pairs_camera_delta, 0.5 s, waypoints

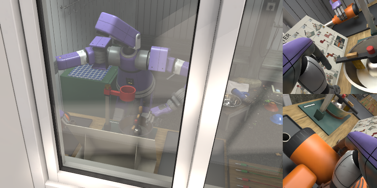R -455 171 1572, -10 85 52, 99 8 6, 65, tips 16 8 125, 20 90 125, 4 86 125, -13 83 122. L 58 161 1542, -29 86 43, 91 11 40, 23, tips 15 -20 124, 15 -73 125, 7 -44 74, -10 -40 66. Base. Camera 1087, 5 -86 -51

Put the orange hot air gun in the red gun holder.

R: position x=+0 y=-2 z=-1 rotation rx=+0.0 ry=-0.1 rz=+0.2 grip=-15 thumb thumb_x=+1 thumb_y=+43 thumb_z=-10 index index_x=+0 index_y=-27 index_z=-2 middle middle_x=+0 middle_y=-14 middle_z=-2 ring ring_x=+1 ring_y=-6 ring_z=-1 | L: position x=+0 y=+0 z=+0 grip=+1 thumb thumb_x=+0 thumb_y=+0 thumb_z=+0 index index_x=+0 index_y=-1 index_z=+0 middle middle_x=+0 middle_y=+0 middle_z=+0 ring ring_x=+0 ring_y=+0 ring_z=+0 | base forward=-51 left=+19 turn_left=+0.0
